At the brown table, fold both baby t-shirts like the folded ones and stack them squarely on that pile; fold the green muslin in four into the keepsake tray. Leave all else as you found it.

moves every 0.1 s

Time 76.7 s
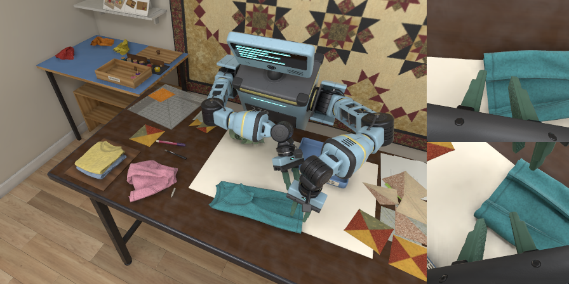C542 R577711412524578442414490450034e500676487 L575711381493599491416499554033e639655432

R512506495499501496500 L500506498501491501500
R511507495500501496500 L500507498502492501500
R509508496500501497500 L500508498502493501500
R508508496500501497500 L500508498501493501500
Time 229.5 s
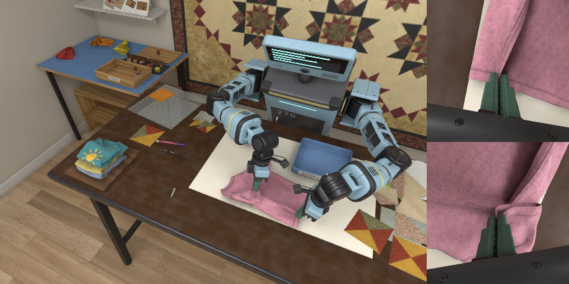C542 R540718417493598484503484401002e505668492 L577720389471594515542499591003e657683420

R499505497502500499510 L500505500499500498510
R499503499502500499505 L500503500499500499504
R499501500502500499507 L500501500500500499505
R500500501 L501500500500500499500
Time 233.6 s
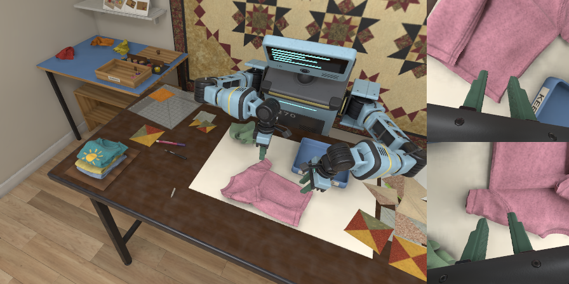C542 R550706450501599490467491406029e491660505 L583709412468593519508483598030e672680420

R502501506497506498500 L487500495507485502500
R501501507497506498500 L487500495507485502500
R501501507497506498500 L487500495508485502500
R501502507497506498500 L487500495508485502500
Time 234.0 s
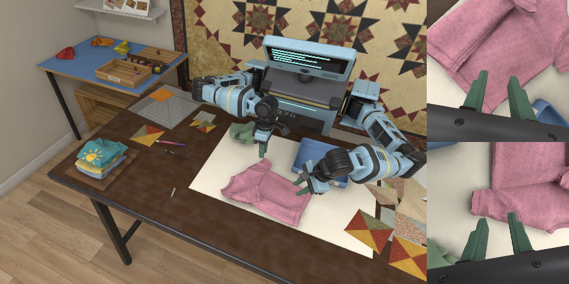C542 R551706453503599485458488410029e489661508 L577709409460589521486472595030e669681420

R501502507498506498500 L487501494508484502500
R501502506498506498500 L487501495509484501500
R501503506497506497500 L487501495509485501500
R501503507497506497500 L486501495509486502503
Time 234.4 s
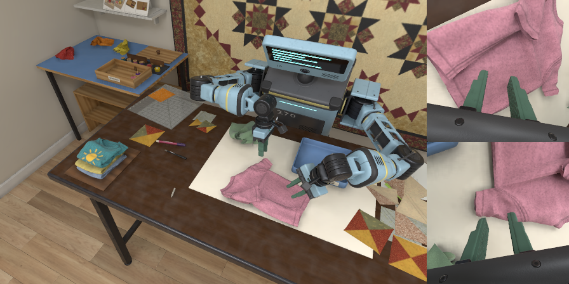C542 R552707456505598481449486415029e486662511 L571710407453585522465459584030e667683420

R501503507497505497500 L487501495509486502500
R501503506497505497500 L488501496509486501500
R502503505498505497500 L487502496509486501500
R502503504498505497500 L487502497509487501500
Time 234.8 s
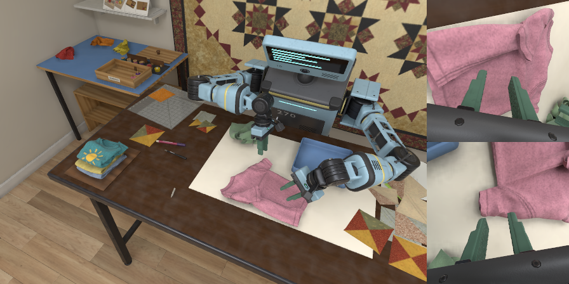C542 R552708459508597476441486420029e483663514 L565710405446581523450447568033e664684420

R501503504497505497500 L488502498508488501500
R501503504497504497500 L488501499508489501500
R501503504498503497500 L487502500508490501500
R501504503498503497500 L487503500507490501500
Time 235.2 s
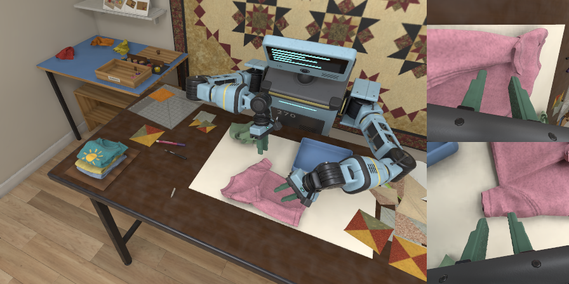C542 R553710461511595472436486425029e481665516 L560711404440577523440438551033e662686420

R502504502498504497500 L488504500507490501500
R502503503498503497500 L488505500507491501500
R501503502498503497500 L487506501507492501500
R501504502498503496500 L487505502507492501500
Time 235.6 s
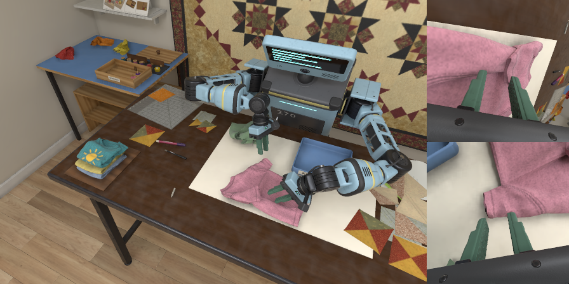C542 R553711462514594469431487429029e480667518 L554713404436573522435433536033e659688420

R501504502498502496500 L488506503506492501500
R501504501498502497500 L489506503505493501500
Re498500503 L492503502504496501500
hold
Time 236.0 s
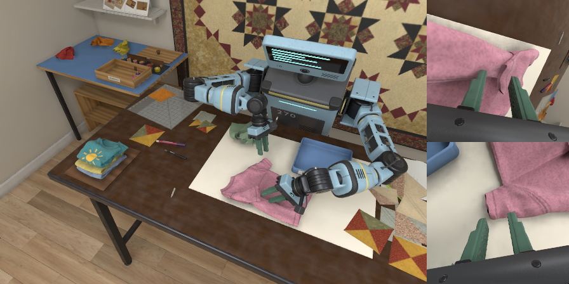C542 R554713462517592466429488431029e478668520 L550715405433571522433429524033e657690420

L500500500500500500500
hold
hold
L497502501
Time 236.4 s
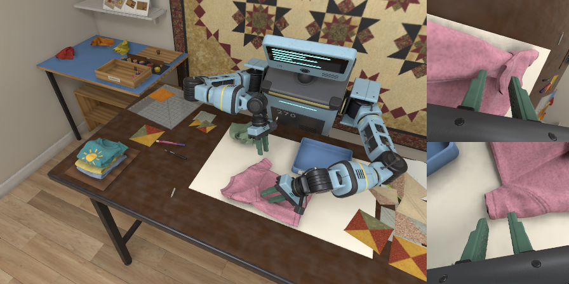C542 R554713462517592466429488431029e478668520 L550715405433571522433429524033e657690420

R500500501 L494505503
L492507504
L491506505
L489505505
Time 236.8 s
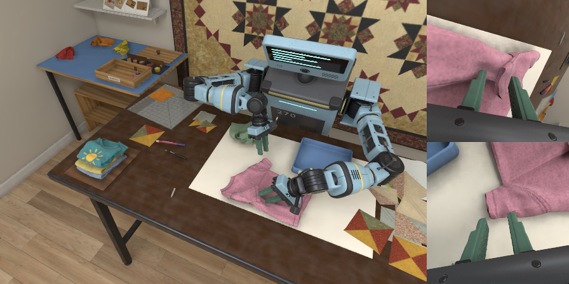C542 R554713463517592466429488431029e478668520 L546718406433571522433429524033e654691421

L488503505
L488501505
L488500504
L490500503
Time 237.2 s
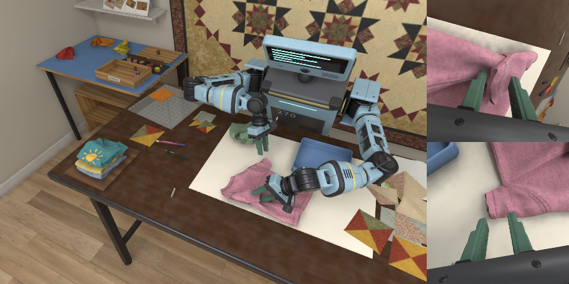C542 R554713463517592466429488431029e478668520 L541719408433571522433429524033e650691421

L491500502
L495499501
hold
hold
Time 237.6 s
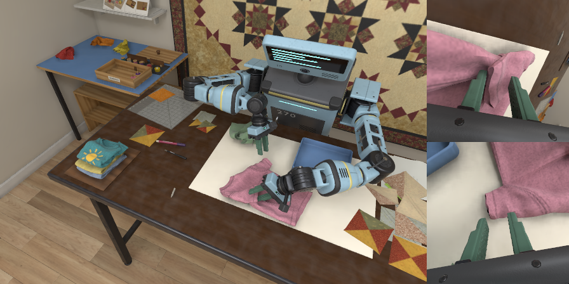C542 R554713463517592466429488431029e478668520 L539718409433571522433429524033e647691422

hold
hold
L499501500500500500495
L499502500500500500490
hold
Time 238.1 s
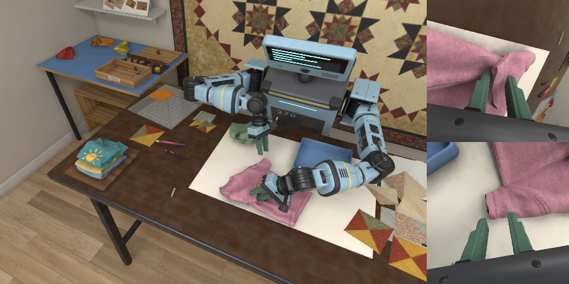C542 R554713463517592466429488431029e478668520 L538719409433571522433429524023e647691422

L499501501500500500495
L499501501
L499502500500500500495
L499502500
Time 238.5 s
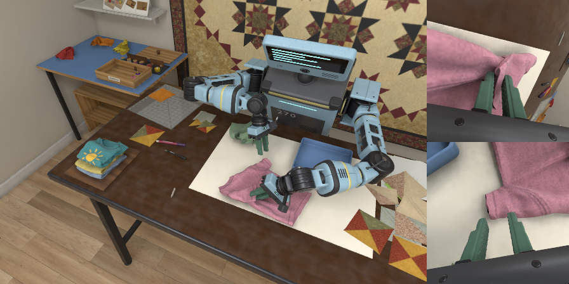C542 R554713463517592466429488431029e478668520 L538719409433571522433429524013e647691422

L499502501500500500494
L499502501500500500494
L498503500
hold
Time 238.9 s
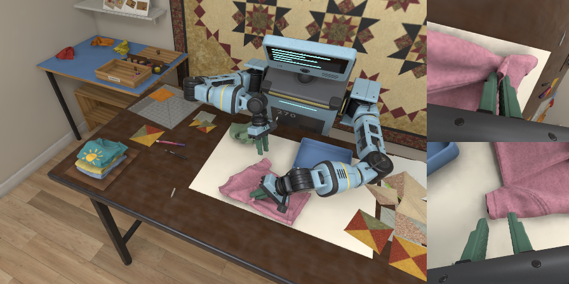C542 R554713463517592466429488431029e478668520 L537720409433571522433429524006e646692422

hold
L500500500
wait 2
L500495500497504501500
L499490501493508502500
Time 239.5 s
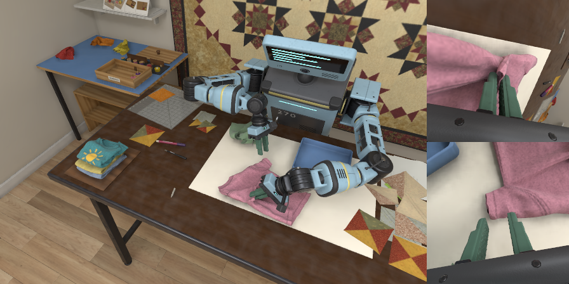C542 R554713463517592466429488431029e478668520 L537719409433571522435430529006e646692422

L498488502492509503500
L498489502492510503500
L498489502491511502500
L498489503491511502500
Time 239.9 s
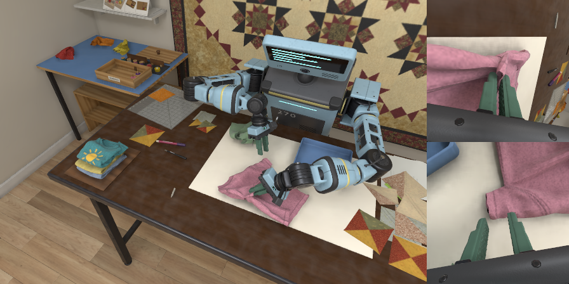C542 R554713463517592466429488431029e478668520 L536714410434572523443433548005e644689422

L498489503491511503500
L499489503490512503500
L499488504490513502500
L499488505490513502500
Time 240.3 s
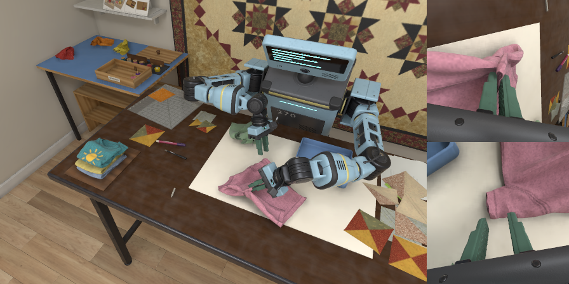C542 R554713463517592466429488431029e478668520 L536709412436573524456440567005e642686422

L498488506490513502500
L499489506489514502500
L499491506489514503500
L499493506490514503500
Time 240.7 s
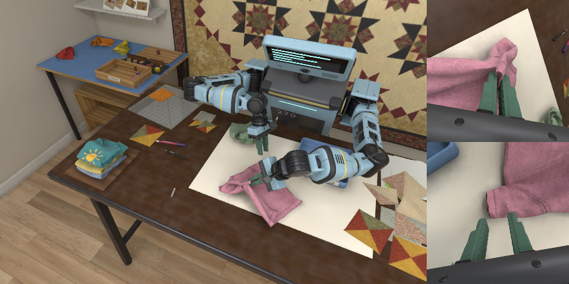C542 R554713463517592466429488431029e478668520 L535705414439575525474451583005e639683423

L499495507490514502500
L500498508490514502500
L501501508490514502500
L502502509490515502500
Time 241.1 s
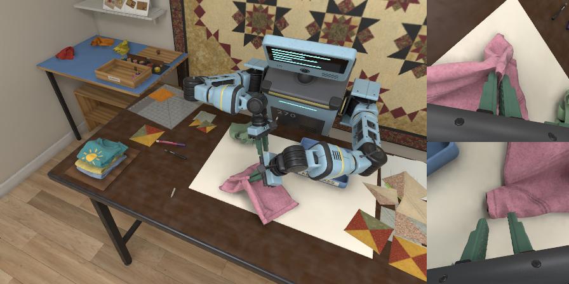C542 R554713463517592466429488431029e478668520 L535704418443578526495465593005e638682423

L502503510490515503500
L502504511491514503500
L503504510491514502500
L503504510491514502500
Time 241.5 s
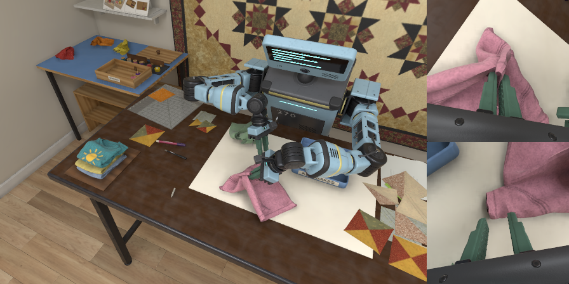C542 R554713463517592466429488431029e478668520 L536706422447580527517479596005e638683423

L503505510492513502500e501498499
L503506509493513502500
L503506508494513502500
L503508508494512502500
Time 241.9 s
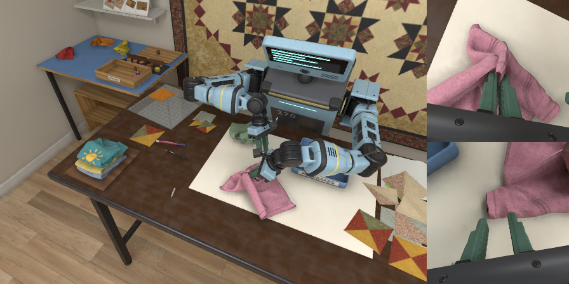C542 R554713463517592466429488431029e478668520 L537708426450582529536490593005e638683423

L503510508494511501500
L503511507494511501500
L503512507495511502500
L503512507496510501500
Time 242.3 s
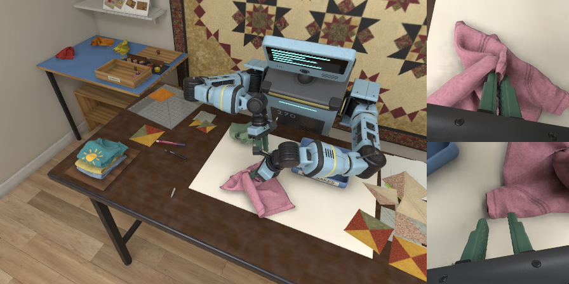C542 R554713463517592466429488431029e478668520 L538713430453583530552498586005e638685423

L502508504497506500500
hold
hold
hold
L499496496502495500500
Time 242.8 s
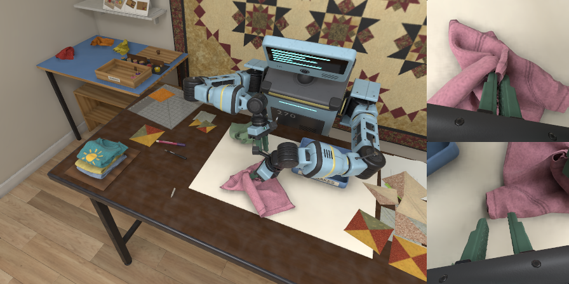C542 R554713463517592466429488431029e478668520 L539715431455584530555500584005e638686423

L498491493504491499500
L498490491505489499500
L497492491506489499500
L498493491506489499500
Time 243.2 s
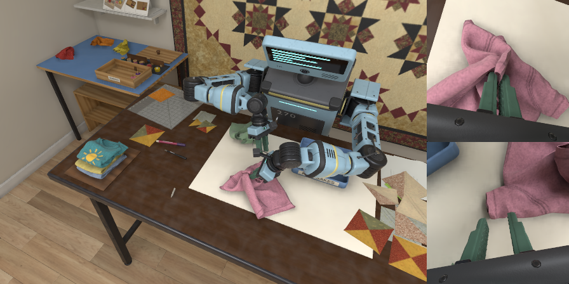C542 R554713463517592466429488431029e478668520 L538711427451582529541493591005e638685423

L498494491506488498500
L498496491507487498500
L498497491507487498500
L498498490508487498500
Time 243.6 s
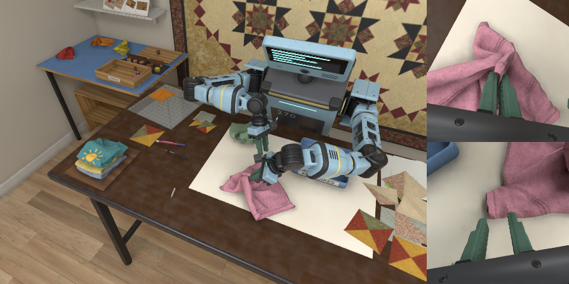C542 R554713463517592466429488431029e478668520 L537709423448581527523482596005e639684423

L498498490508487498500
L498499490509486498500
L499499489509485498500
L499500489510485497500
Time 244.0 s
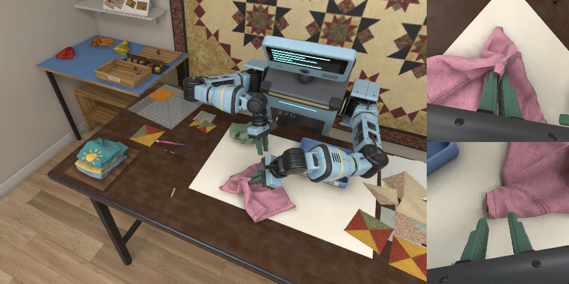C542 R554713463517592466429488431029e478668520 L537708418444578526501469595005e639684423

L499500490510486497500
L500500492510486498500
L501500492510486498500
L501502492510486498500
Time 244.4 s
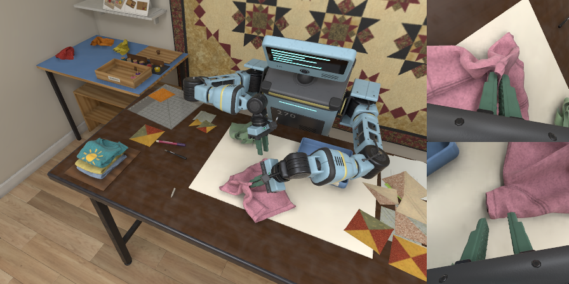C542 R554713463517592466429488431029e478668520 L537708414441576526480455587005e640685423

L501503492510486498500
L502505493510486498500
L502506494511486498500
L502507494511486498500
